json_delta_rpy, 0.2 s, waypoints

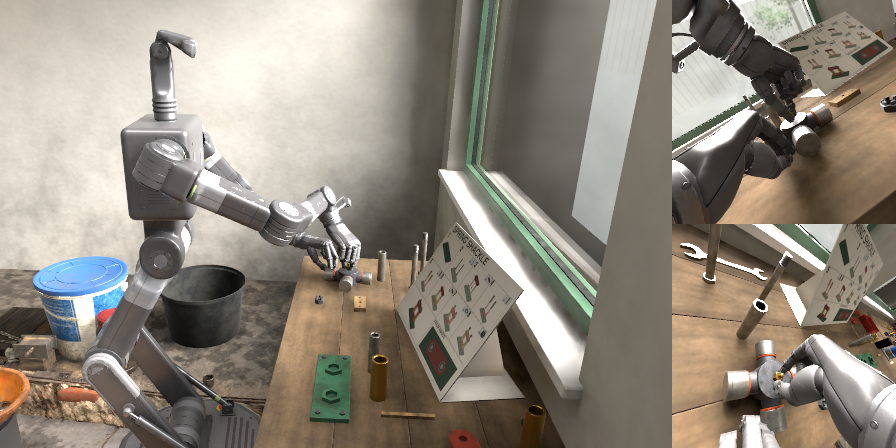R 506 3 61, -1 0 -100, 68 -73 -1, 2, tips 15 35 124, 16 58 125, 6 45 62, -10 43 56, -22 42 51. L 456 58 24, 43 -36 -83, -80 27 -53, 0, tips 14 -40 123, 23 -49 125, 6 -49 125, -10 -41 60, -21 -40 54. Base. Camera 296 -1534 739, 10 94 -33, 99 -10 3

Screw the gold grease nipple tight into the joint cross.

{"right": {"position": {"x": 2.0, "y": 2.1, "z": 1.6}, "rotation": {"roll": 0.0, "pitch": -0.7, "yaw": -20.2}, "grip": 0.00, "thumb": {"thumb_x": 3.7, "thumb_y": 9.1, "thumb_z": -3.0}, "index": {"index_x": 1.4, "index_y": -8.4, "index_z": -3.0}, "middle": {"middle_x": 0.0, "middle_y": 0.0, "middle_z": -0.1}, "ring": {"ring_x": -0.3, "ring_y": -0.6, "ring_z": 0.1}, "little": {"little_x": 0.6, "little_y": -0.5, "little_z": 0.4}}, "left": {"position": {"x": 0.5, "y": 0.0, "z": -0.2}, "rotation": {"roll": 0.1, "pitch": 0.1, "yaw": -0.1}, "thumb": {"thumb_x": 0.0, "thumb_y": -2.5, "thumb_z": -1.4}, "index": {"index_x": 0.2, "index_y": 1.5, "index_z": -1.0}, "middle": {"middle_x": -0.4, "middle_y": 0.6, "middle_z": -0.2}, "ring": {"ring_x": -0.1, "ring_y": -0.2, "ring_z": -0.2}, "little": {"little_x": 0.3, "little_y": 0.0, "little_z": 0.0}}, "base": {"forward": 0.1, "left": 0.1, "turn_left": 0.0}}
